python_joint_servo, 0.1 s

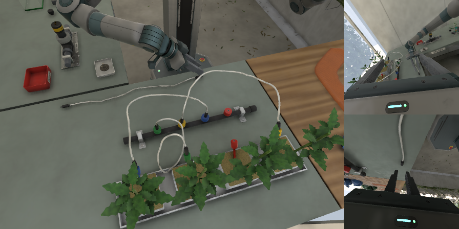R joints 46 58 -56 112 99 -58 -46, 539 -187 59, 7 70 -71, -99 10 0, 27. L joints 45 26 -16 114 -80 74 -43, 563 40 355, 6 -98 -19, -95 0 -31, 128. Torso joints 733. Camera 1051 -488 676, -47 17 -87, 33 94 1
right.servo_j([0.805, 1.018, -0.983, 1.948, 1.724, -1.021, -0.810])
right.gripper.move(0.027)
left.servo_j([0.789, 0.456, -0.276, 1.996, -1.388, 1.296, -0.757])
left.gripper.move(0.128)
torso.move(0.733)

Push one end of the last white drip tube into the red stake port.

right.servo_j([0.786, 1.007, -1.008, 1.917, 1.716, -0.992, -0.847])
